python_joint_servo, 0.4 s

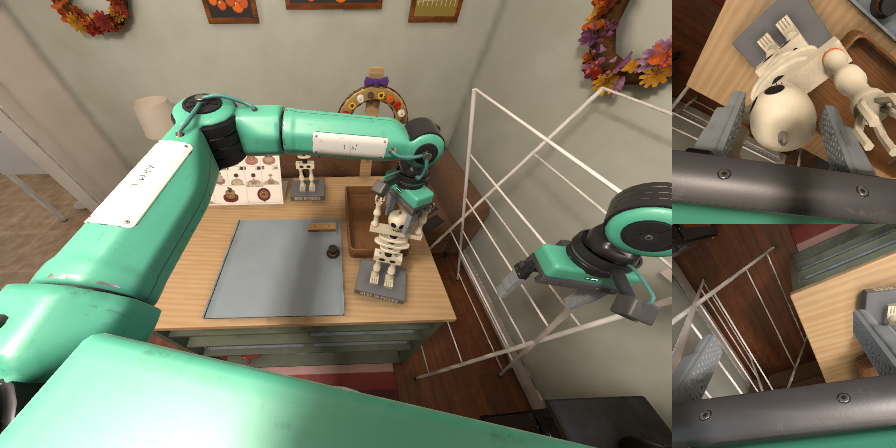R joints -23 123 19 136 107 -64 54, 389 -325 345, 0 0 -100, 0 100 0, 110. L joints 98 9 -96 90 -82 85 -153, 553 -67 335, 1 0 -100, 80 60 1, 62. Torso joints 731. Base. Head 11 47. Camera 134 12 747, 67 13 -73, 19 -98 0
right.servo_j([-0.398, 2.144, 0.324, 2.378, 1.863, -1.109, 0.944])
right.gripper.move(0.110)
left.servo_j([1.715, 0.160, -1.675, 1.572, -1.440, 1.491, -2.675])
left.gripper.move(0.062)
torso.move(0.731)
base.move(0.000, 0.000, 0.000)
head.move(0.188, 0.820)

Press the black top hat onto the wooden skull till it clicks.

right.servo_j([-0.397, 2.143, 0.323, 2.379, 1.863, -1.109, 0.945])
left.servo_j([1.760, 0.161, -1.634, 1.563, -1.395, 1.540, -2.682])
head.move(0.187, 0.820)
